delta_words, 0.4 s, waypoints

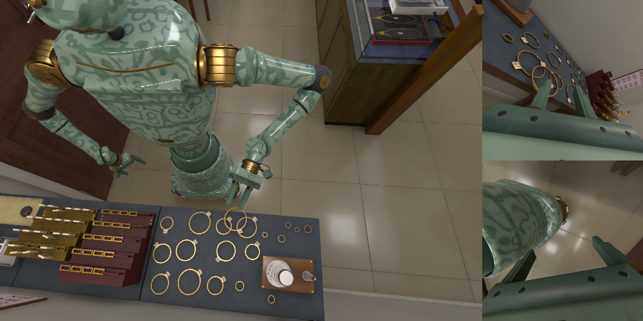R -633 1104 448, 24 97 8, -87 25 -43, 110. L -49 742 164, -40 29 -87, -76 -63 15, 42. Base. Camera 1650, -3 92 40, 100 4 0

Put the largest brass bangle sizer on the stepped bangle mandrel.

R right 0 L left 1 up 4 near 15 cw 13 tipright 24 open 43 B500500500
